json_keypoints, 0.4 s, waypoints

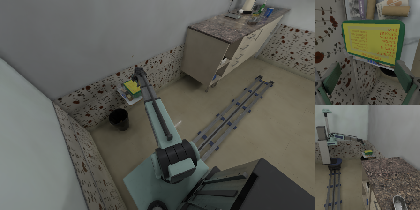R 841 -267 199, 53 -1 -85, -85 1 -53, 96. Base. Camera 12 122 976, 47 -39 -80, -64 -77 0
{"arm": {"points": [777.9, -266.3, 300.4, 890.5, -267.7, 229.1, 791.9, -267.0, 167.9]}, "base": [0.0, 0.0, 0.000]}

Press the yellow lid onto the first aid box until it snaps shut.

{"done": true}
